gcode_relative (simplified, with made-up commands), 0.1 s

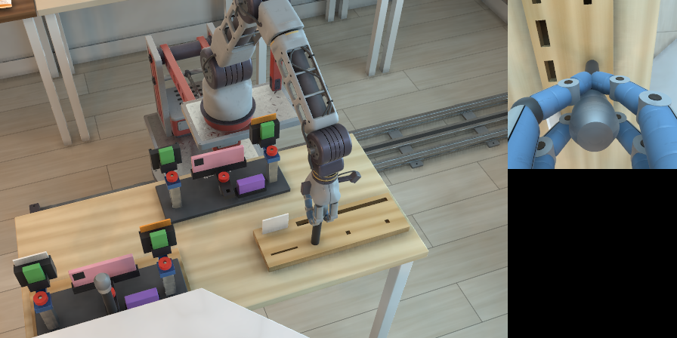R 882 49 135, 0 -1 -100, 100 -6 0, 0, tips 19 -6 147, 18 5 146, -18 6 147, -18 -5 147. Base. Camera 1684 -419 1311, -63 23 -74, 35 94 0

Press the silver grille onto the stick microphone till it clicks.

G91 G1 X-0.1 Y0.0 Z-2.9
